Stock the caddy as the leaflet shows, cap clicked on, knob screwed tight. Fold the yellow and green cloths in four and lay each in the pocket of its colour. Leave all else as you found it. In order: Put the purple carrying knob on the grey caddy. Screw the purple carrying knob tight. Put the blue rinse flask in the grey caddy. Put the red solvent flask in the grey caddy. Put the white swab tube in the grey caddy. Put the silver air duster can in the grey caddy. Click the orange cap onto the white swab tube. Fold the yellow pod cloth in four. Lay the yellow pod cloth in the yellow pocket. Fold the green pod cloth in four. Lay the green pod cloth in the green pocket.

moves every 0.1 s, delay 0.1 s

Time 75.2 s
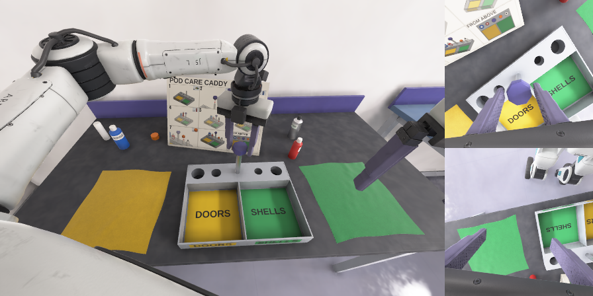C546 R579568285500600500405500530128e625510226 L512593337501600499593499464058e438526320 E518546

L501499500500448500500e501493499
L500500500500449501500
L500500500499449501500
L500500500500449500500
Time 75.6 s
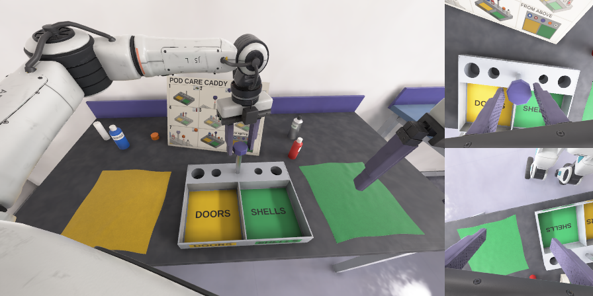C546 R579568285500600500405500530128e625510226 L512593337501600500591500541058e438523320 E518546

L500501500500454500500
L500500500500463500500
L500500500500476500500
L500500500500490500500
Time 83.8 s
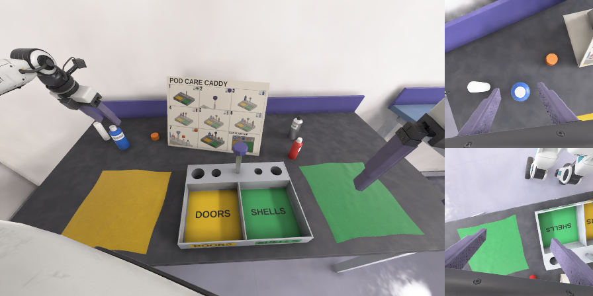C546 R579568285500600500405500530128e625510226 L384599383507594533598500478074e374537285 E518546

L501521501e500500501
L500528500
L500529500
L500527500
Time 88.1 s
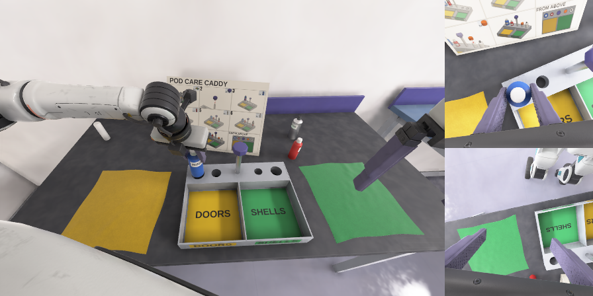C546 R579568285500600500405500530128e625510226 L476602336508594534598500479045e396535308 E518546

L499508502500500501500
L500510501
L500510500
L500515500
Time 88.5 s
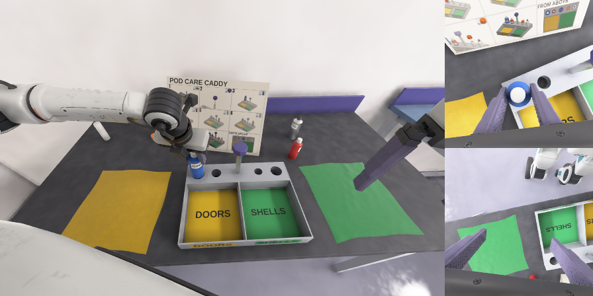C546 R579568285500600500405500530128e625510226 L476605337507594534598501479045e397536308 E518546

L500520500
L500521500
L500518500
L500511500
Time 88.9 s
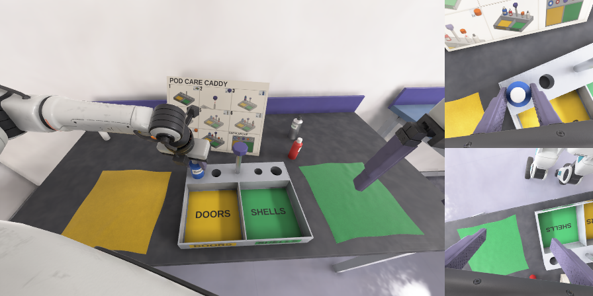C546 R579568285500600500405500530128e625510226 L476614337507594534598501479045e397540308 E518546

hold
hold
L500500500500500500514
hold
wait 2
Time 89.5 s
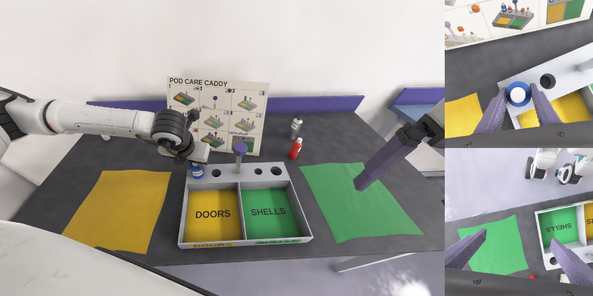C546 R579568285500600500405500530128e625510226 L476615337507594534598501479045e397541308 E518546

hold
hold
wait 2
L500490499e499493500
L500477500500501500500e497488499
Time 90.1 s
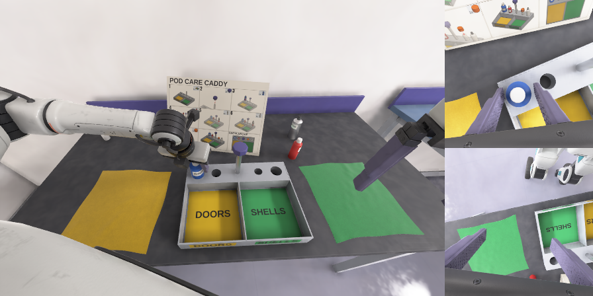C546 R579568285500600500405500530128e625510226 L476615337507594534598501479059e397541308 E518546

Re500500500 L501464501501503499500e496484497
L504455501501506499500e494480496
L510451503502508499500
L517452505502509499500
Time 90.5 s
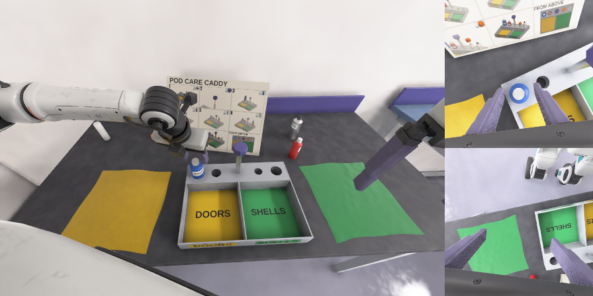C546 R579567285500600500405500530128e625509226 L477600337510593534597500474059e396533307 E518546

L528459509502510498500
L537468512503510498500
L545481514503509498500
L549492515503509498500
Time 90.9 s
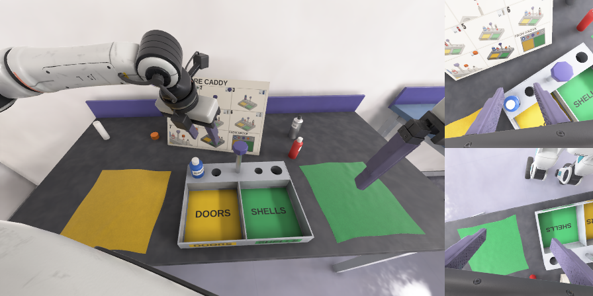C546 R579567285500600500405500530128e624509226 L488582341517592536592499460059e402526311 E518546

L550501515503510498500
L550507515503510497503e537503513
L550511516503509497500e536505511
L550512515503509497500e538507509
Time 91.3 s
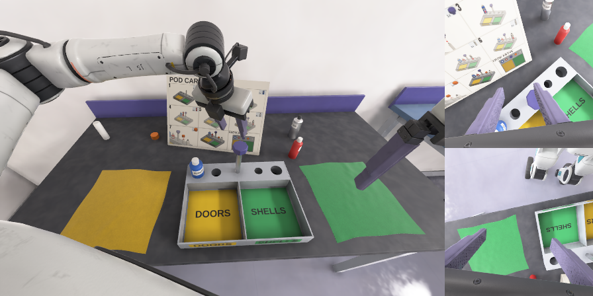C546 R579567285500600500405500530128e624509226 L510581347524590536585498447059e419527317 E518546

L550512515503510497500e538509507
L550511515503510497500e536508504
L550512516504509497500
L550512516504509497500
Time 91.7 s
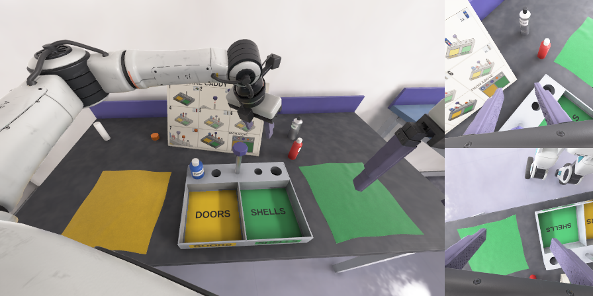C546 R579568285500600500405500530128e625509226 L532586353532588535577497436062e436529321 E518546

L550511515503509497500
L549511515503510497500
L550511515504510498500
L549512515504509498500
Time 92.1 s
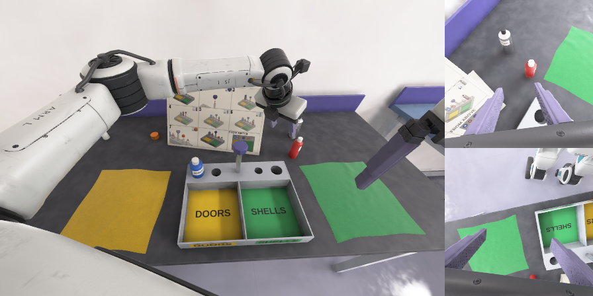C546 R579567285500600500405500530128e624509226 L554590360540586533566498425062e454534320 E518546

L544512514504508497500
L536513512503507497500
L523515508502505498500
L511518504502503499500
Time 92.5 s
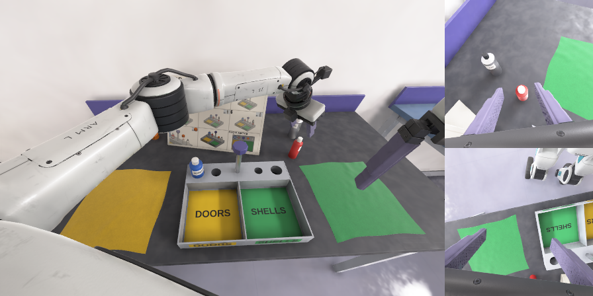C546 R579567285500600500405500530128e624509226 L573595365546583531556499417062e473539313 E518546

L504512503
hold
hold
hold
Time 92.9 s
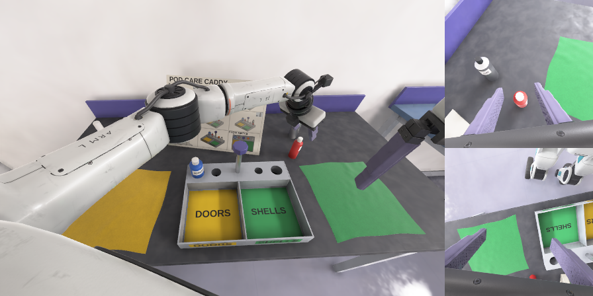C546 R579567285500600500405500530128e624509226 L576600366548582531554500416062e477542311 E518546

L500510502
L500521502
L500528501
L500529501501500499500
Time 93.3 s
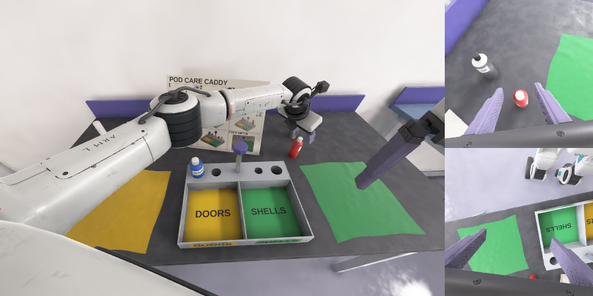C546 R579567285500600500405500530128e624509226 L576606367548582531554500416062e478544311 E518546

L500526501
L500521501
L500512500
hold
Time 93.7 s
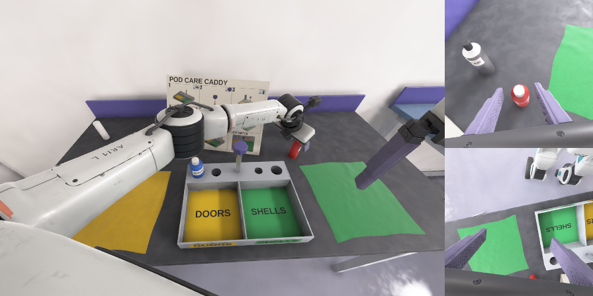C546 R579567285500600500405500530128e624509226 L576617367549582531554500416062e479550309 E518546

hold
L500500500500500500462
hold
hold
hold
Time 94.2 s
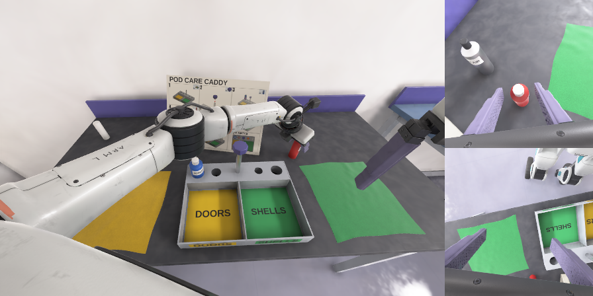C546 R579567285500600500405500530128e624509226 L576617367549582531554500416058e479551309 E518546

hold
hold
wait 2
L498490498500501500500
L495478495499502500500
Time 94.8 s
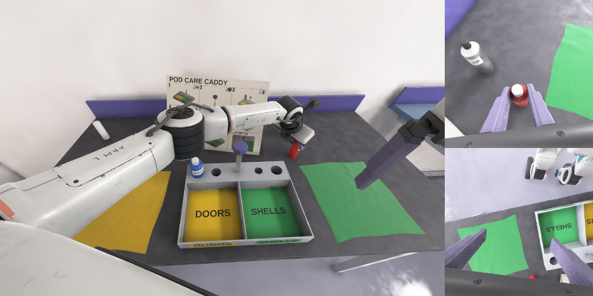C546 R579567285500600500405500530128e624509226 L576617367549582531554500416033e478550310 E518546

L488469486499504500500
L480467476500505500500
L473471469500506500500
L469476465499507500500
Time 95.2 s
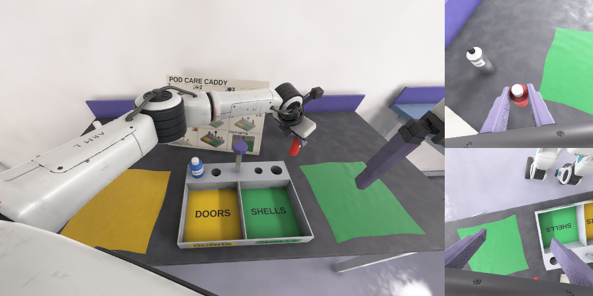C546 R579567285500600500405500530128e624509226 L571605361550581529550501413033e467545316 E518546

L467482463499508501500
L465486462499507501500
L464489461499507501500
L463491462499507500500
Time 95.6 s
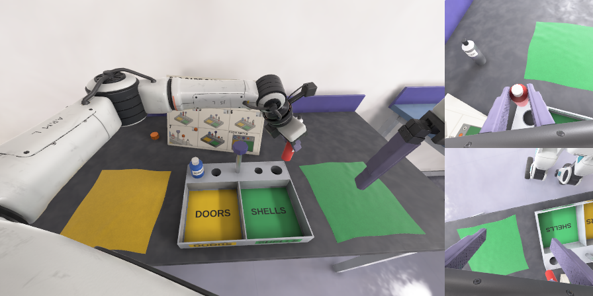C546 R579567285500600500405500530128e624509226 L557597346553581524541501409033e447540321 E518546

L463493463499507500500
L461495464499507501500
L459496466499507501500
L458496468499507500500e457495491
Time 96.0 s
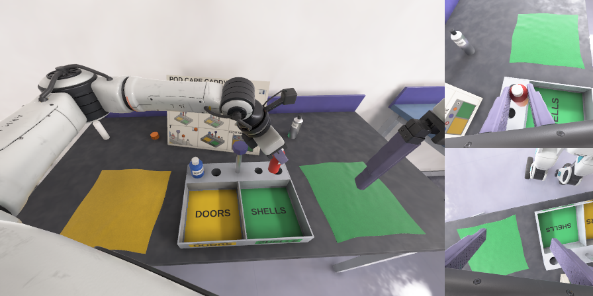C546 R579567285500600500405500530128e624509226 L540593329555581519532501405033e428538320 E518546

L455497473499507500500
L452498480499507501500
L450501491499507501500
L450503502500507501500
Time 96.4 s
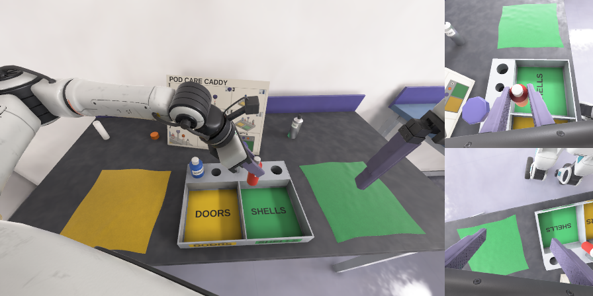C546 R579567285500600500405500530128e624509226 L518591317557582512521500402033e402537311 E518546

L454504516500507500500
L460507528499507500500
L470512536499507500500
L479516538500506500500
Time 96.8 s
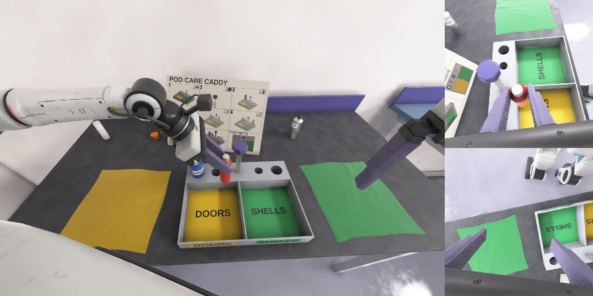C546 R579567285500600500405500530128e624509226 L499594326558582505510499401033e388539301 E518546

L488519529501504501500e501503501
L494518516501503501500
L498510507
L499504502
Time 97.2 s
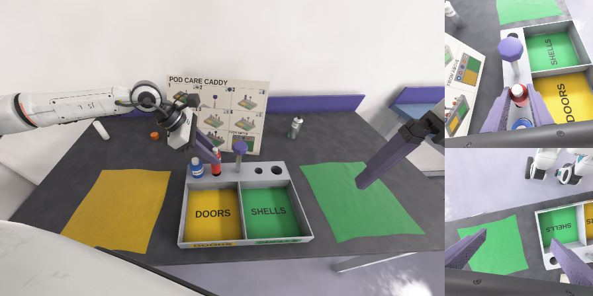C546 R579567285500600500405500530128e624509226 L494601336557582502504500400033e388541301 E518546

hold
hold
L501503499
L501507499500500499500
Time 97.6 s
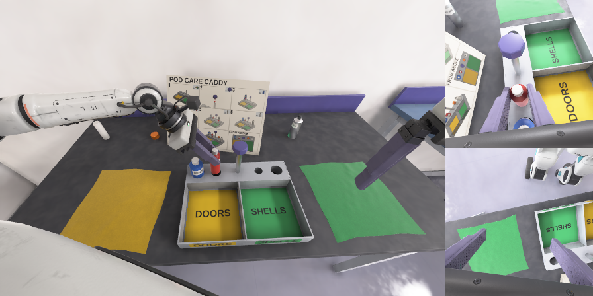C546 R579567285500600500405500530128e624509226 L494602336557582502504500400033e388541302 E518546

L501510500
L500511500
L500515500
L500520500
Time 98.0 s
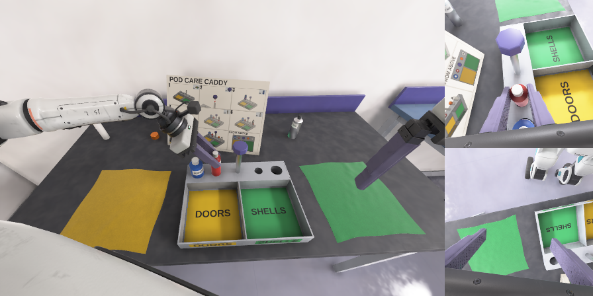C546 R579567285500600500405500530128e624509226 L495606336558581502504500400033e388543301 E518546

L500521500
L500519500
L500511499
L500504499
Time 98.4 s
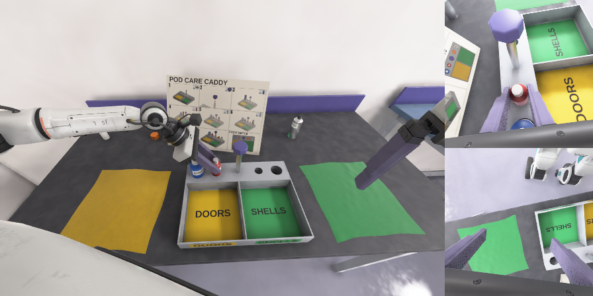C546 R579567285500600500405500530128e624509226 L495615336558581502504500400033e389546302 E518546

hold
hold
L500500500500500500514
hold
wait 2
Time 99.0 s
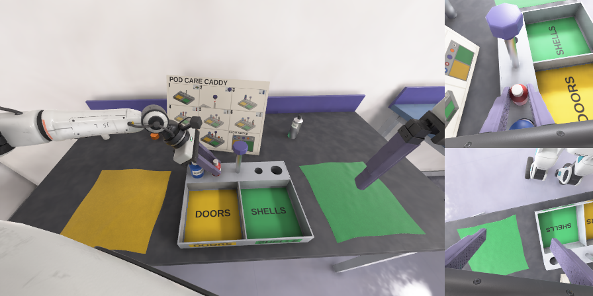C546 R579567285500600500405500530128e624509226 L495616336558581503504500400033e389546302 E518546

hold
hold
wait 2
L500488500
L499474500500499500509
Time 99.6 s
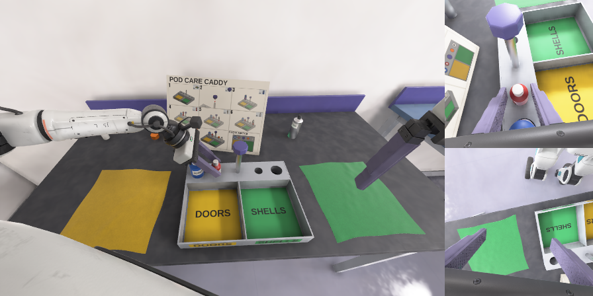C546 R579567285500600500405500530128e624509226 L495616336558581503504500400047e389546302 E518546

L496461503500492500500
L491455506500486500500
L479460512500483500500
L466470517499483500500
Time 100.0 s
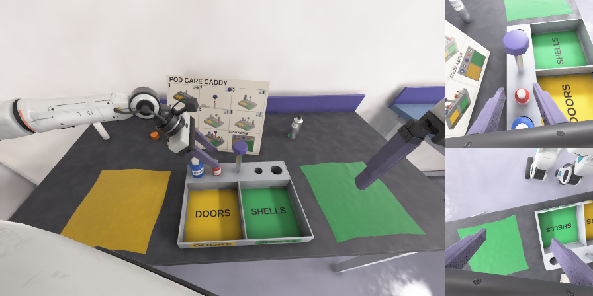C546 R579567285500600500405500530128e624509226 L493600337557581509515501401056e386541299 E518546

L457484521499483500500
L451495524500482500500
L448501525500481500500
L447503524500481500500
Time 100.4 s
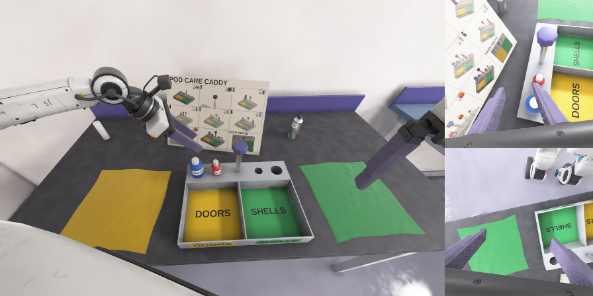C546 R579567285500600500405500530128e624509226 L472592347552581526544500410056e374538285 E518546

L448504524500482501500
L448503525500482501500
L447503525500481500500
L447503524500481500500
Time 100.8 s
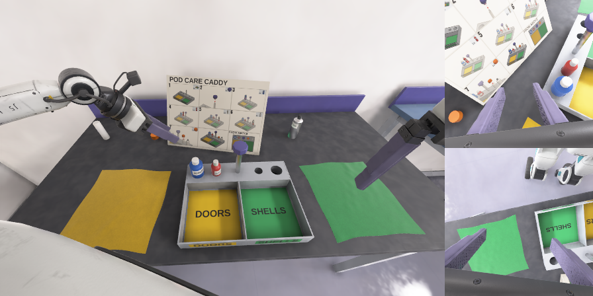C546 R579567285500600500405500530128e624509226 L452593357544582537565500424056e370538277 E518546

L447503524500481501500
L447503524500481501500
L446503523500481500500
L446503523500482500500
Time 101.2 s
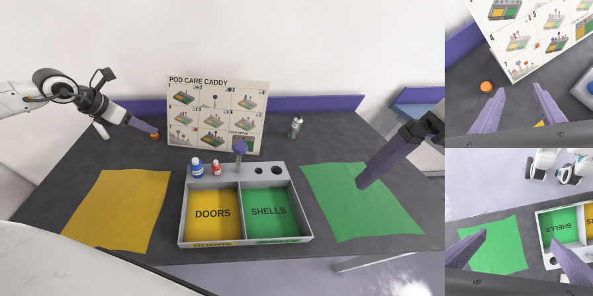C546 R579567285500600500405500530128e624509226 L428595367532582548584500446056e367537271 E518546

L446503523500482501500
L447503523500481501500
L447503523500481500500
L446503522500481500500
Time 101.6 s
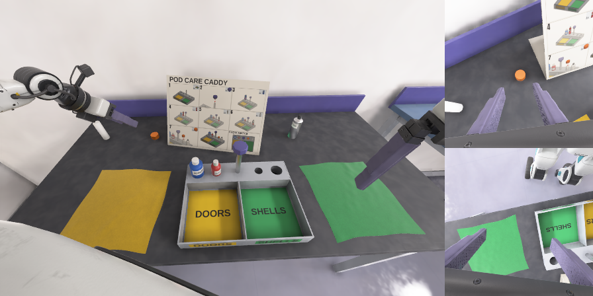C546 R579567285500600500405500530128e624509226 L405596377517582555596499471056e367537270 E518546

L446503522500481501500
L446502522500481501500
L446502522501481501500
Re500501500 L447503521501482501500e509500518
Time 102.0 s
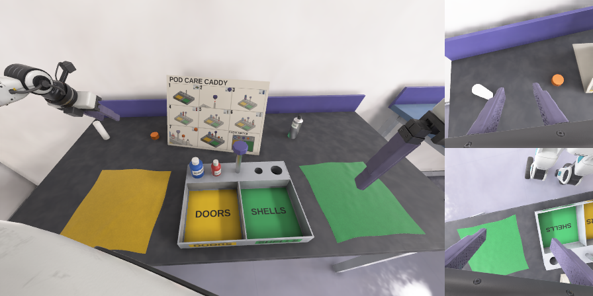C546 R579567285500600500405500530128e624509226 L381597387501582557600499499056e368538274 E518546

L452504519500483501500
L459503518501485501500
L473512510500489501500
L487516505500493501500
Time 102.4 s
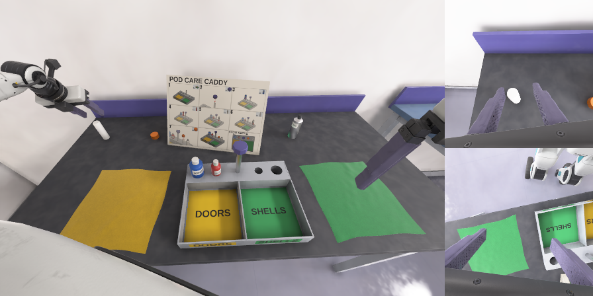C546 R579567285500600500405500530128e624509226 L360599395487582555597499524056e373538283 E518546

L496511502
hold
L500500500
hold
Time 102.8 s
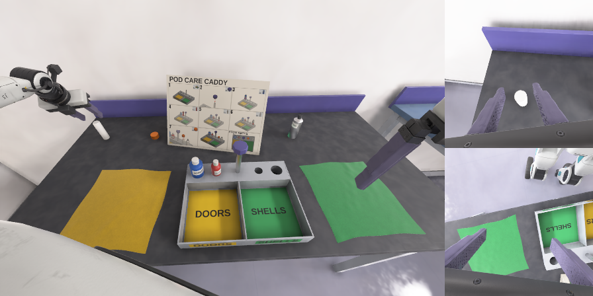C546 R579567285500600500405500530128e624509226 L356603396483582554595500530056e374539285 E518546

L500502500
L500508501
L500516501501499500500
L500522500
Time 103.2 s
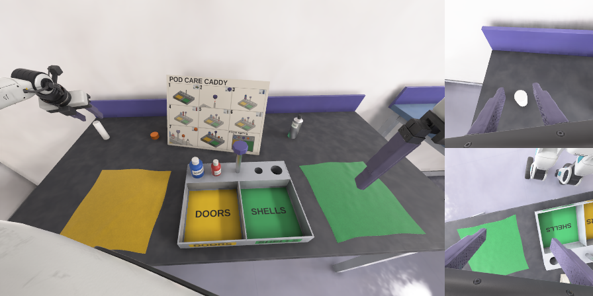C546 R579567285500600500405500530128e624509226 L356605397483582554595500530056e374539286 E518546

L500525500500500500500
L500523500
L501518500
L500509500
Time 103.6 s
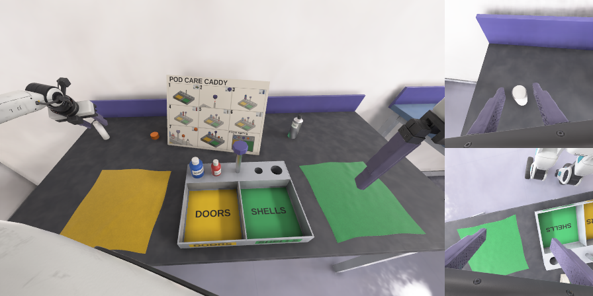C546 R579567285500600500405500530128e624509226 L356615397483582555595500531056e376542287 E518546

hold
L500500500
L500500500500500500463
hold
hold
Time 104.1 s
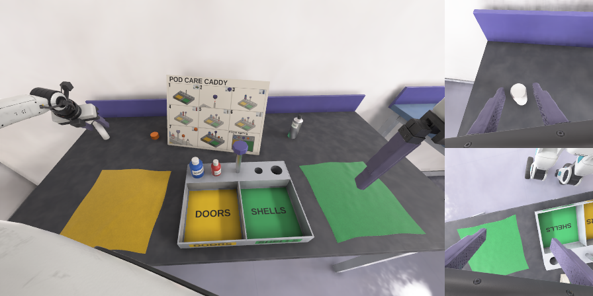C546 R579567285500600500405500530128e624509226 L356617397483582555595500531056e376543288 E518546

hold
hold
hold
hold
L500500500500500500490
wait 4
R510500497 L503489498
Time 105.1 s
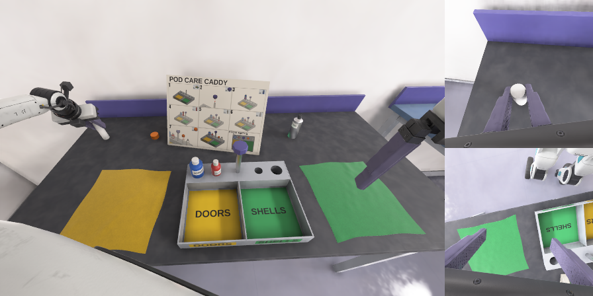C546 R579567285500600500405500530128e624509226 L356617397483582555595500531026e376543288 E518546

R521500493 L509478495
R532500489 L522472488
R538500488 L534473482
R533500489 L541477478
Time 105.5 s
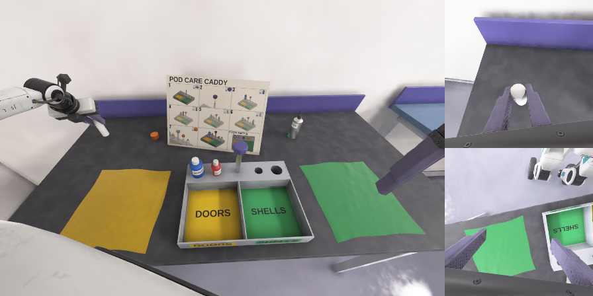C546 R590567282500600500405500530128e627513220 L363608393482582555595500531026e373540283 E518546

R524500492e503505485 L545481476
R512500496 L547485475
L548486474
L548487474
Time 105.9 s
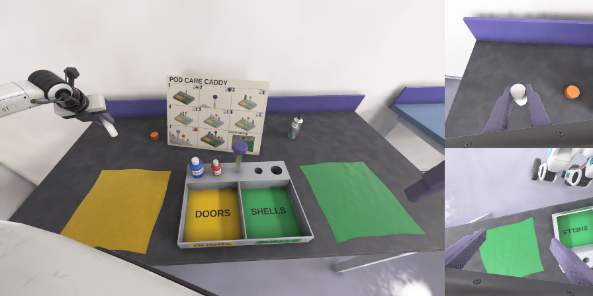C546 R598567279500600500405500530128e629516212 L382600383482581555595500531026e369538276 E518546

L548488475
L549489475
L550489475
L549489475
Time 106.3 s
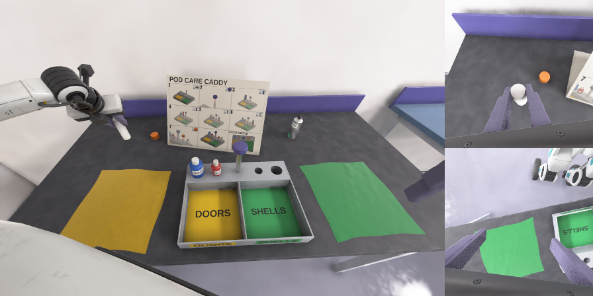C546 R598567279500600500405500530128e629516213 L403594371482581555595500531026e368537275 E518546

L549490475
Re500500500 L550490475e512496523
L550489475
L549488476
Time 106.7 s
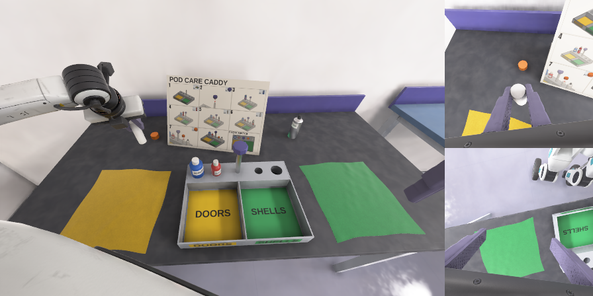C546 R598567279500600500405500530128e629516213 L425589361482581556595500531026e372537282 E518546

L549490475
L549490476
L549490476
L549490476e540492536
